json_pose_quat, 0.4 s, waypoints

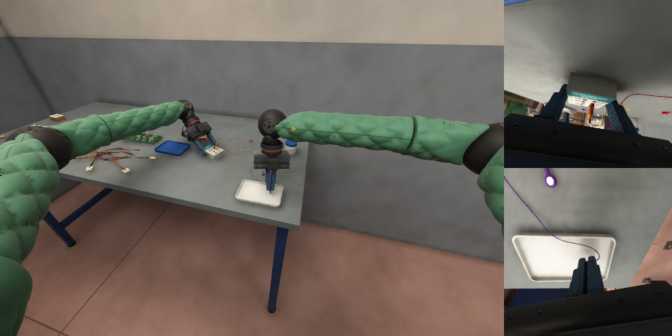R 664 20 34, -22 -3 -97, 15 -99 0, 4. L 897 304 22, -37 -60 -71, 85 -53 1, 60. Camera 151 13 477, 80 11 -58, 13 -99 0
{"right": {"position": [0.664, 0.020, 0.034], "rotation": [0.008, 0.991, 0.074, -0.114], "gripper": 0.004}, "left": {"position": [0.897, 0.304, 0.022], "rotation": [0.189, 0.808, 0.449, -0.333], "gripper": 0.060}}

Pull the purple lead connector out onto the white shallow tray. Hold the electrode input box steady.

{"right": {"position": [0.661, 0.018, 0.023], "rotation": [0.011, 0.990, 0.074, -0.122], "gripper": 0.000}, "left": {"position": [0.896, 0.303, 0.017], "rotation": [0.185, 0.808, 0.450, -0.332], "gripper": 0.050}}
